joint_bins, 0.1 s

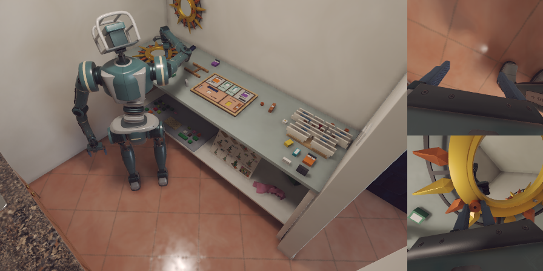R joints 77 36 -66 66 -106 99 115, 583 -283 871, 1 1 -100, 100 2 1, 25. L joints 10 28 -110 30 -141 1 -111, 96 375 295, -1 1 -100, 0 -100 -1, 110. Torso joints 308. Base. Camera -1291 -170 1996, 64 -16 -75, -20 -98 4

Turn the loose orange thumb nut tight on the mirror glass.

128 128 128 129 127 128 130 33 128 128 128 128 128 128 128 255 128 128 128 128
